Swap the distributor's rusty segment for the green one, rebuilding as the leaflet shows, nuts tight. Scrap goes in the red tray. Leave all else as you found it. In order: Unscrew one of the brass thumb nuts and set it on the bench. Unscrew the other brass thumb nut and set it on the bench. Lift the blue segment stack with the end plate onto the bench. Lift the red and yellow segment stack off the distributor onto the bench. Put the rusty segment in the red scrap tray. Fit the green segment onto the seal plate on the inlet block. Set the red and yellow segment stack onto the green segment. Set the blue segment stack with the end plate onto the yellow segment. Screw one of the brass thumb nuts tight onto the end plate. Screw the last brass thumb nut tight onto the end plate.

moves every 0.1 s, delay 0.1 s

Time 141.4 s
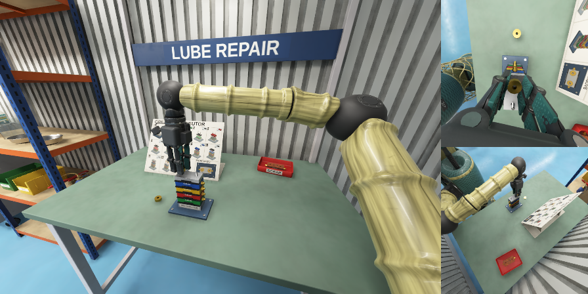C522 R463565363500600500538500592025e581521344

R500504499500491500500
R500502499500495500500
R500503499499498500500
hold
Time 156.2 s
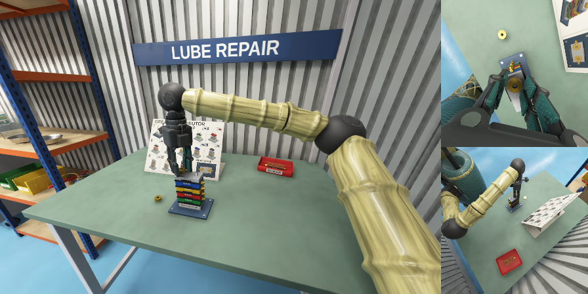C522 R463566363500600500553500585034e580537352

R499501500500472500500e497513506
R500500500500491500500
hold
hold
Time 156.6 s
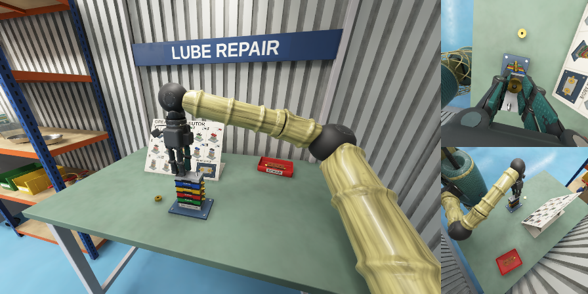C522 R463566363500600500530500595024e579540354

hold
R500500500500523500500
R500500500500545499500e503481492
R500500500500554499500
R500500500500555499500e503478489
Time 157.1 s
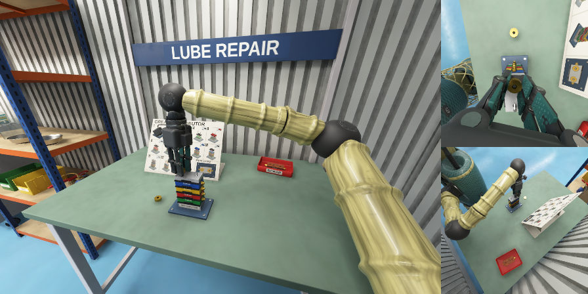C522 R463567362500600500574500567024e580534351

R501500500500554500500
R501499500500554499500e502477488
R500499500500555499500
R500499500500554499500e500476486
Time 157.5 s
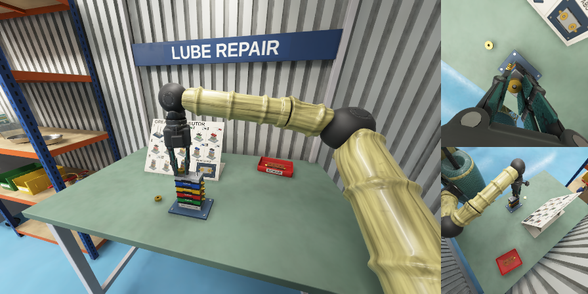C522 R463567363500600500600500492024e582524346

R501499500500554499500
R501499500500554499500e498474484
R501499500500554499500
R500499500500555499500e495473482
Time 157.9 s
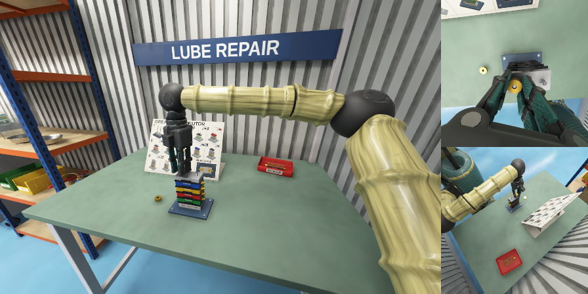C522 R463567363499600500562501422024e581513339

R500499500500556498500
R500499500499556498500e492472480
R501499500500557499500
R501499500500557499500e491472477
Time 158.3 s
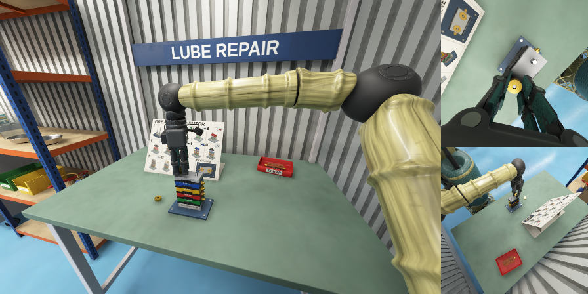C522 R463567363500600500482500402023e579501330

R501499500500556499500
R500499500500557499500e486471474
R500499500500558499500
R500499500499559499500e481471470
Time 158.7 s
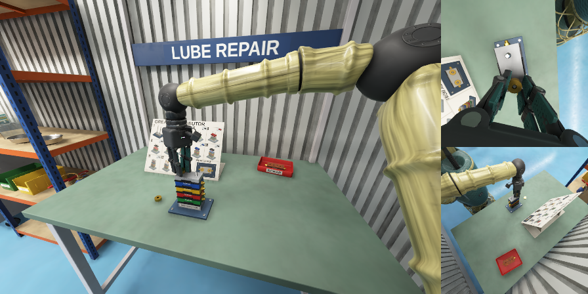C522 R463567363499600500419500441023e573489319

R500499500499559499500
R500499500500559499500e475472467
R500499500500559498500
R500499500500559498500e468474464
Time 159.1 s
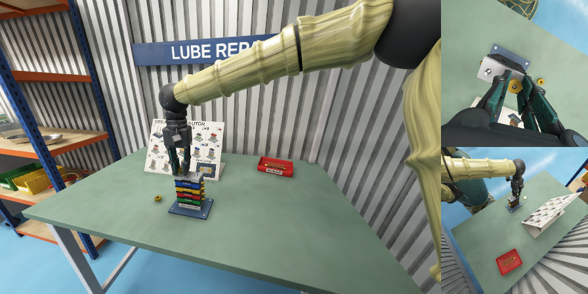C522 R463567363499600499404499527023e563477305

R500499500500559498500
R500499500500559498500e462479462
R500499500500559498500
R500499500500559498500e456485462
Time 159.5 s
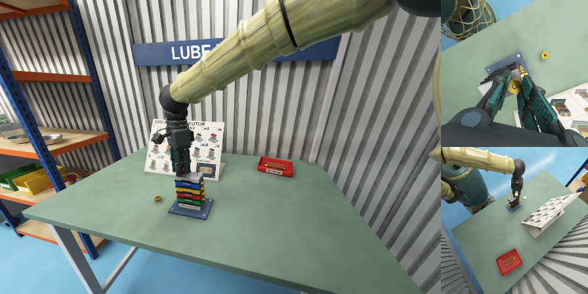C522 R464567363499600500472500596023e548468289

R500500500500559498500
R500500500500559498500e452493463
R500500500500558498500
R500500500500541499500
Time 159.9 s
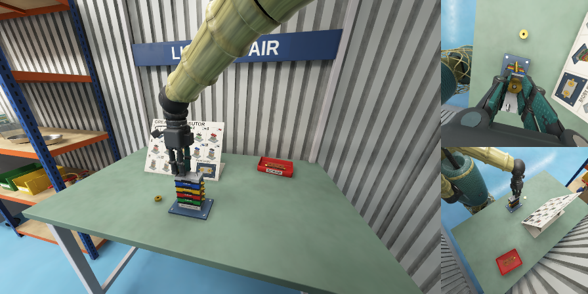C522 R464567363499600500548501588023e528465273

R500500500500517499500
hold
hold
R500500500500500499511
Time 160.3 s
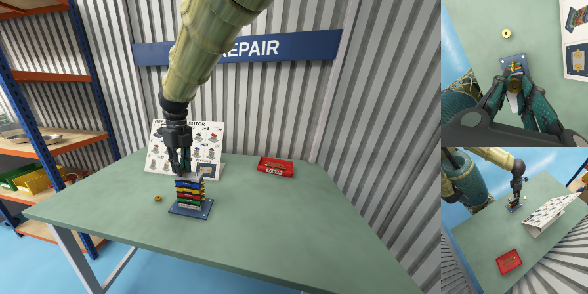C522 R464567363499600500569501573023e524465270

hold
hold
hold
R500499499501492500500
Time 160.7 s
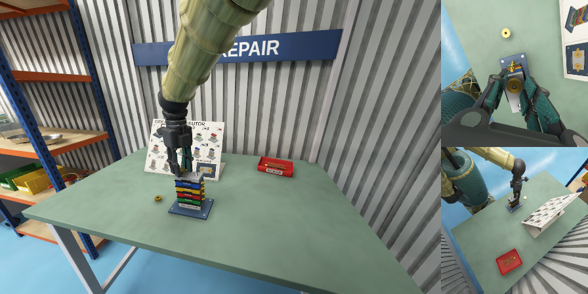C522 R464567363500600500569500572034e523465270

R500500499500470501500e528499517
R500500500500450501500e545501532
R501500502500442501500
R500500500500441500500e546509537
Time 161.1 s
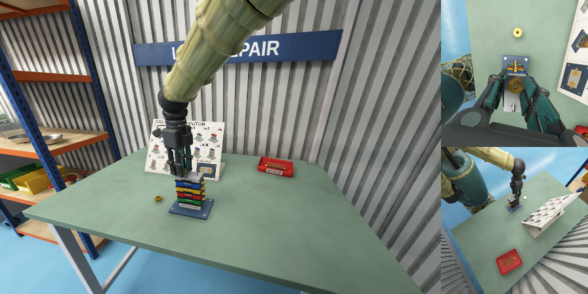C523 R464567363500600500523500597034e538465281

R499499499500441500500
R500500501500441501500e542516538
R501500501500441501500e540520539
R500500500500441500500
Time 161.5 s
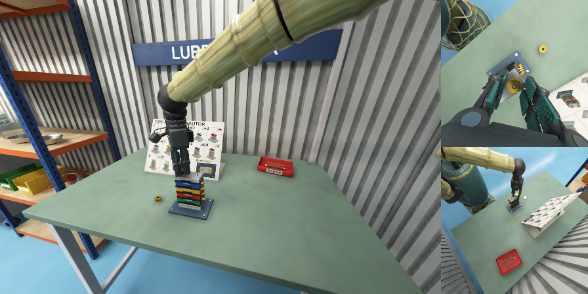C522 R464567363500600500429500571034e557472297

R500500499500442500500e532524536
R499500499500442500500
R500501501499442501500e526528535
R500500500499441500500e524530535
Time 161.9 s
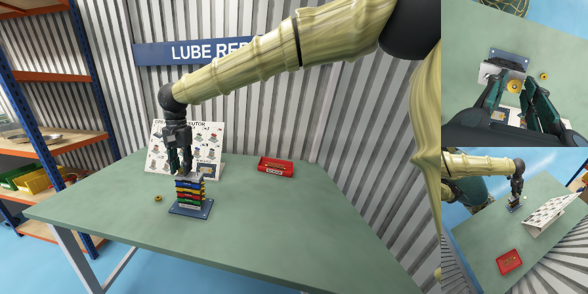C523 R463567363500600500400500501034e569483313

R500500500500441500500
R500500500500441501500e517529529
R499500499500443500500e515531528
R500501500500444500500
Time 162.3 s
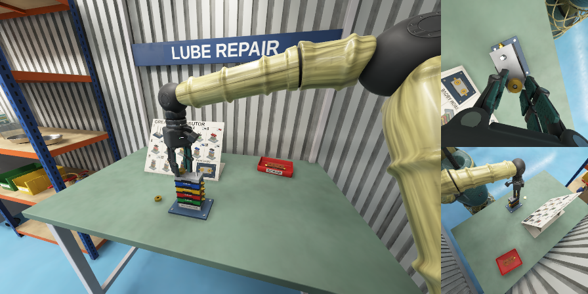C522 R464566363500600500437500422034e577496326

R500501500500444500500e510528524
R500500499500444500500
R499501500500444500500e506528521
R499501500500444500500
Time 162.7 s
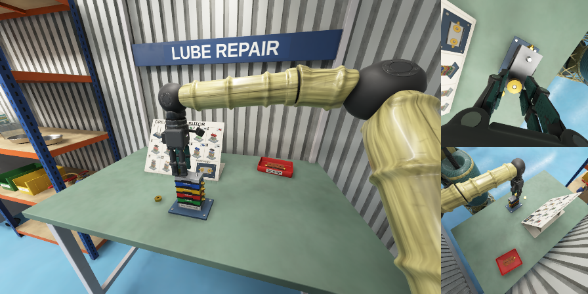C522 R463567363500600500528500404034e580508336

R500501500500445500500e504528519
R500500499500446500500
R500501500500446500500e502527517
R499500499500446500500
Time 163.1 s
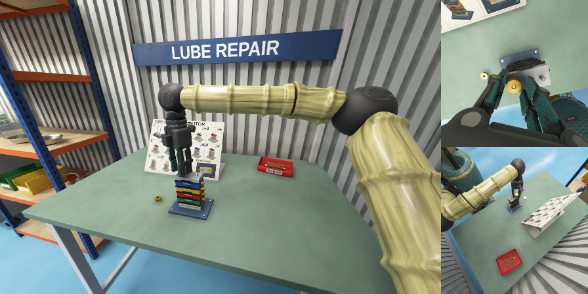C522 R463567363500600501585500447034e582519343

R499501500500446500500e499525515
R499500499500447500500
R499501500499446500500e498525513
R500500500500446500500e497525513
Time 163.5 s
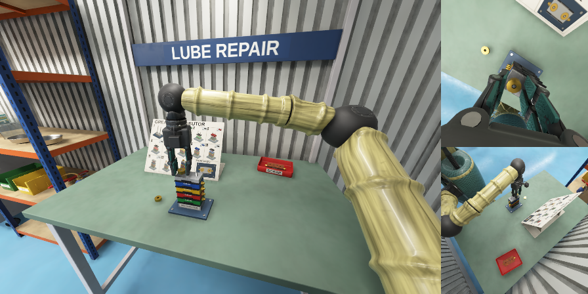C522 R463567363500600500594500535034e581530349

R500501500500447500500
R499500499500446500500e496523511
R499500499500449500481
R500501501500467500500
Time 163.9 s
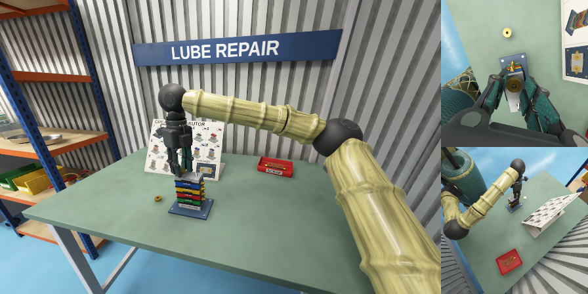C523 R463567362500600500540500592034e580539353

R500500500500488500500
R500499500500498500500
hold
hold
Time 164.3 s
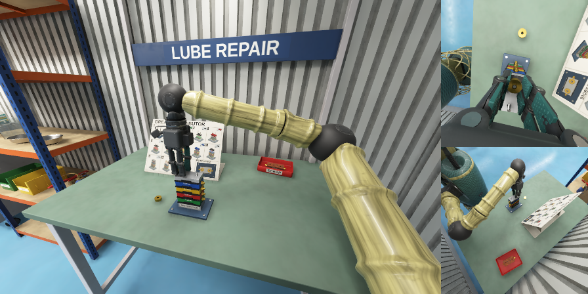C522 R463567362500600500530500596023e579540354

R500499500500523500490e502494497
R500499500500546500500
R500499500500554500500e504479490
R500499500500554499500
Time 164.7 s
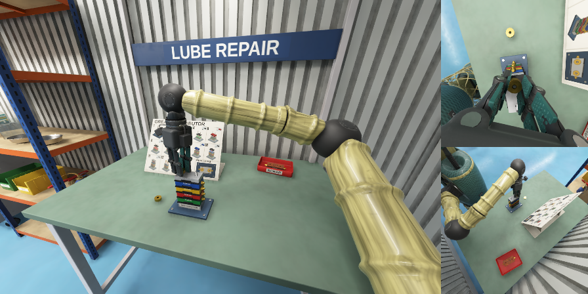C522 R463567363500600500574500567023e581534351

R500499500500555499500e502478489
R500499500500555499500
R501499500500554499500e501476487
R501499500500554499500
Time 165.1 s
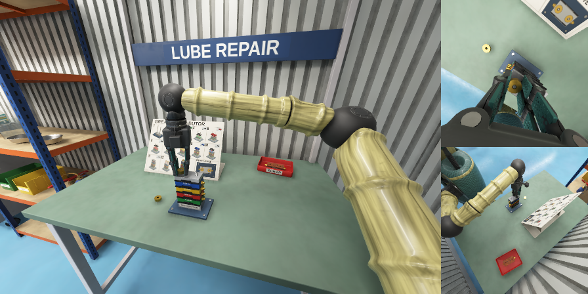C522 R463567363499600500598501481023e582525346

R501499500500554499500e499475486
R501499500500554499500
R501499500500555499500e496474484
R501499500500555499500
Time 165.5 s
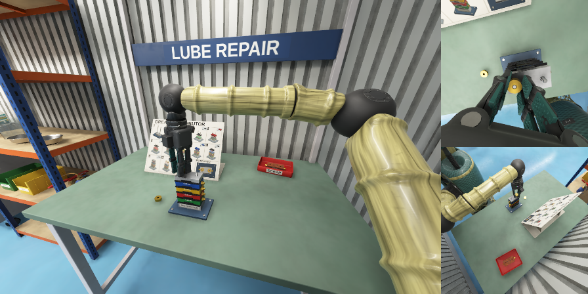C522 R463567363499600500552501415023e582514340

R501499500499554499500e494473481
R501499500499555498500e492473481
R501499500499557498500
R501498500500557499500e490470477
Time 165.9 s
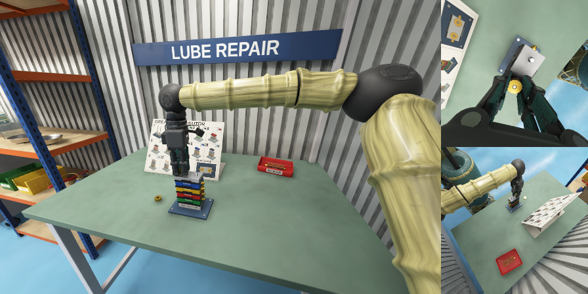C522 R463567363499600500471500404023e579502331

R501498500500557499500
R501498500500557499500e486471474
R501498500499557499500
R501498500499557499500e481471472
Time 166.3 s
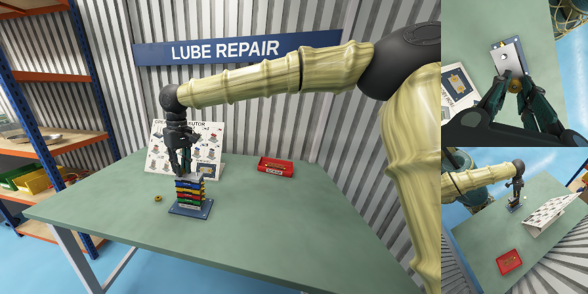C522 R463567363499600499408499460023e574490320

R500498500500557498500
R500498500500557498500e476473468
R500498500500557498500
R500499500500556499500e471475466
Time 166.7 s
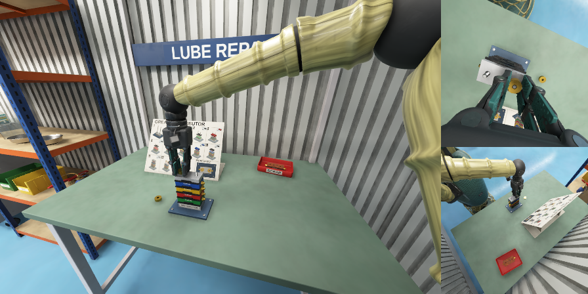C523 R463567363499600499406499534023e564478306

R500499500500556499500
R500499500500557498500e465478464
R500499500500557498500
R500499500500557498500e459484463
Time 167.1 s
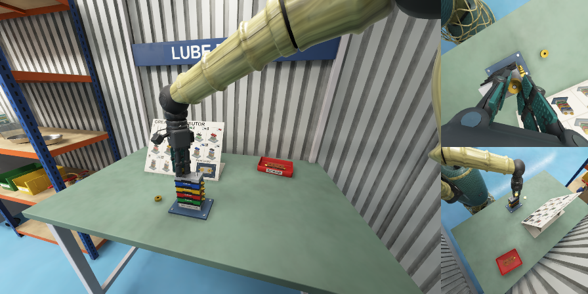C522 R464567363499600500474500597023e551469291

R500499500500557498500
R500499500499557499500e454490464
R500499500500553499500e457494468
R500499500500544498500
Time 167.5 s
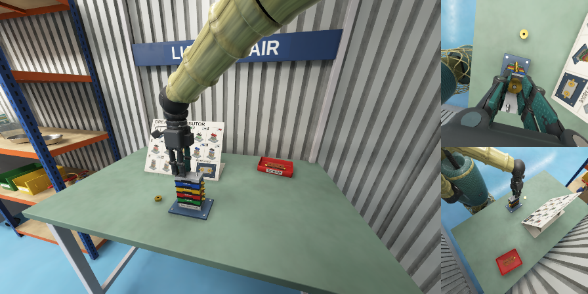C522 R464567363499600500544501590023e533465277

R500499500500530499500
R500499500500515499500
hold
R500499500500503500500
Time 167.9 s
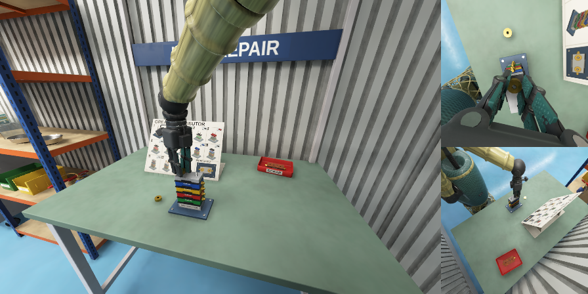C522 R464567363500600500566500575024e526465272

hold
R500499500500502500516
hold
hold
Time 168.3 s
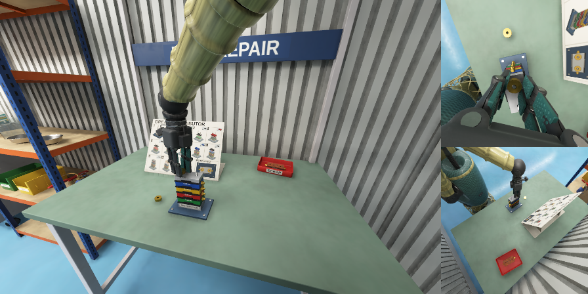C522 R464567363500600500567500574040e526465272

hold
hold
hold
R500495499
R500489500500499500504
